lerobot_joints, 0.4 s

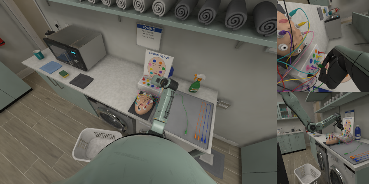R joints 16 22 89 31 -69 -90, 754 -94 191, 56 -30 -78, 48 88 1, 0, tips 22 45 128, 25 68 130, 8 54 76, -13 52 67. Torso joints 839. Base. Camera 104 8 912, 60 7 -80, 11 -99 0
{"j1.pos": 15.7, "j2.pos": 22.1, "j3.pos": 89.3, "j4.pos": 30.7, "j5.pos": -68.9, "j6.pos": -90.3, "grip.pos": 0, "thumb_x.pos": 21.6, "thumb_y.pos": 44.7, "thumb_z.pos": 127.5, "index_x.pos": 24.5, "index_y.pos": 67.5, "index_z.pos": 130.4, "middle_x.pos": 8.5, "middle_y.pos": 53.7, "middle_z.pos": 75.9, "ring_x.pos": -13.4, "ring_y.pos": 52.1, "ring_z.pos": 67.3, "t1.pos": 839.2, "forward.pos": 0.0, "left.pos": 0.0, "turn_left.pos": 0.0}

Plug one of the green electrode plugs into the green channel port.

{"j1.pos": 7.9, "j2.pos": 27.0, "j3.pos": 76.9, "j4.pos": 27.4, "j5.pos": -50.2, "j6.pos": -92.5, "grip.pos": 0, "thumb_x.pos": 25.4, "thumb_y.pos": 64.1, "thumb_z.pos": 116.1, "index_x.pos": 29.3, "index_y.pos": 48.4, "index_z.pos": 117.3, "middle_x.pos": 8.4, "middle_y.pos": 53.7, "middle_z.pos": 76.1, "ring_x.pos": -13.4, "ring_y.pos": 52.2, "ring_z.pos": 67.2, "t1.pos": 839.2, "forward.pos": 0.1, "left.pos": 0.0, "turn_left.pos": 0.0}
